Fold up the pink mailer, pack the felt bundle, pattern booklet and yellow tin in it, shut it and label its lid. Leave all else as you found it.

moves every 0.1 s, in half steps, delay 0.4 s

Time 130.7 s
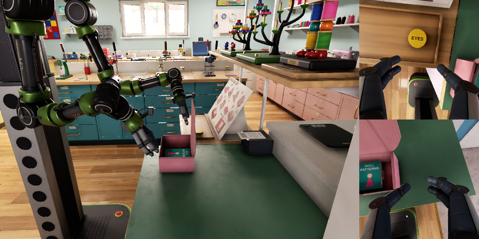C520 R477589420556582488496489401034t500474645i512525646m488525646e367561441 L509602528526597502504501400075t500546646i512454647m488455647e408559544

hold
hold
hold
hold
L498498499
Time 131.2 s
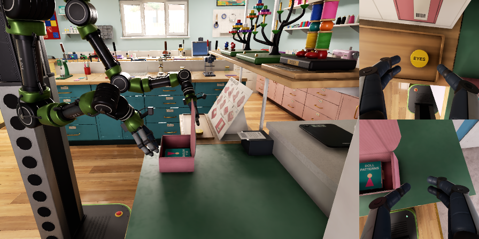C520 R476589420556582488496489401034t500474645i512525646m488525646e367561441 L521604530527596503505502400075t500546646i512454647m488455647e419554545

L499498497
hold
hold
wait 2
L504534500499500511500
L512566499498500521500
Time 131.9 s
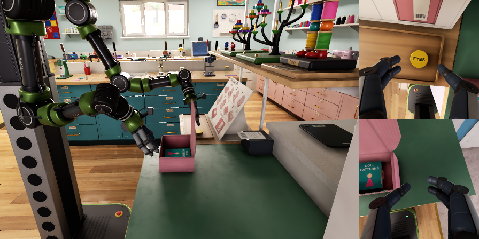C520 R476589420556582488496489401034t500474645i512525646m488525646e367561441 L521604530527596503505502400075t500546646i512454647m488455647e419554545

L514584498499500529500
L512580499500500527500
L505564498500500522500
L498548499
L497528501498500508500
hold
